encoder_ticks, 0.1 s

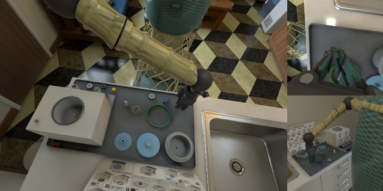R joints 99 10 63 107 91 63 9, 584 154 66, 0 0 -100, 100 -7 0, 12. Torso joints 812. Base. Camera 919 -3 708, -46 -6 -88, -24 97 6
3175,2156,2763,3267,3085,2766,2150,12,812,0,0,2048

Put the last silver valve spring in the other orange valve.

3201,2218,2756,3310,3094,2768,2122,0,812,0,0,2048
